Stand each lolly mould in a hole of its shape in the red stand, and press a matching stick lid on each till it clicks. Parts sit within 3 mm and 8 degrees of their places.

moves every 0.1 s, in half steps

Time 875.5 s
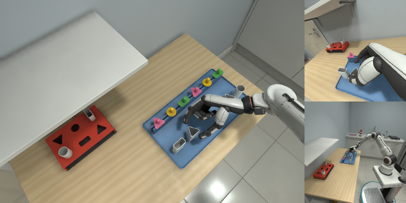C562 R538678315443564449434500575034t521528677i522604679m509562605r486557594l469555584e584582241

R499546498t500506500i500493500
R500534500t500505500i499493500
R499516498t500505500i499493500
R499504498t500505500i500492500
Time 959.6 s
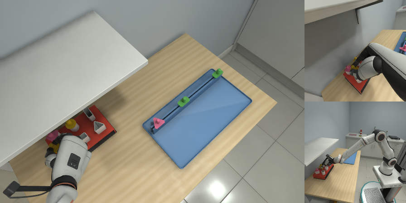C562 R413663291431566528539502592001t522550677i522582678m509564591r485560582l469559574e523565198

R502566499502498499500
R502568499
R504548499
R504526499
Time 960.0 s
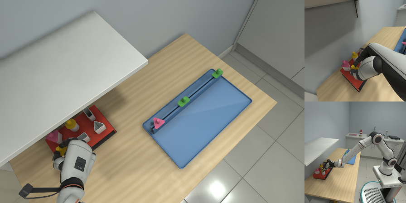C562 R413676291431566528539501592001t522550677i522582678m509564591r485560582l469559574e518570201

R504518499
R502512499
R502508499
hold
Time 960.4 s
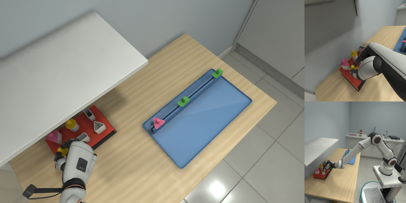C562 R414678291430566529539501592001t522550677i522582678m509564591r485560582l469559574e516571202

hold
R502512499
R502522499
R501530498
R501540496t497507498
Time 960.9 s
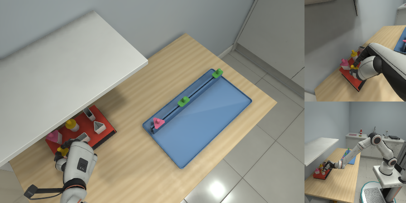C562 R413679291430565529539500592001t524550677i523581678m509564591r485560582l469559574e516572202

R500546494
R500550494t497508498
hold
hold
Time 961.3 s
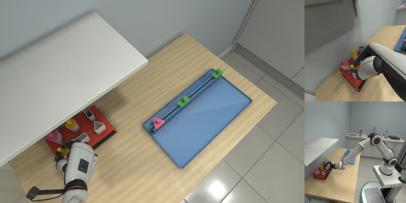C562 R414679291429564530539499592001t526550677i524581678m509564591r485560582l469559574e515573203

hold
R501534496t498504499i500497499
R501520498t499500500i500500501
R500508500t500499500i500501500
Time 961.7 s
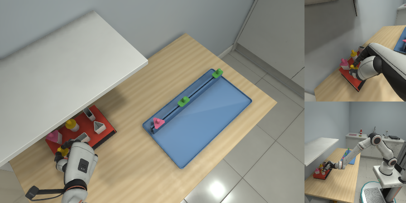C562 R414679291430565530539500592002t526549677i524581679m509564591r485560582l469559574e516572202

R500496500t500498500i500502500
R500480500t500498500i499503500
R504458501498502501500t500497500i499503500
R519430509500506500500t498493500i498509500m500500503r500499502l500499502
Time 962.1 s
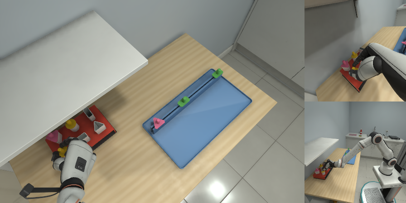C562 R414673291431566529540501592007t525545677i523584678m509564591r485560582l469559574e518570201

R538420519500510500500t497488500i498514500m500496506l500499505
R563440535501516502500t497489500i498514500m500497507r501496506l500498504
R585472546501522502500m500500503r501497506l500499503
R593494552501524502500t499498499m500500503r500497505l501500502
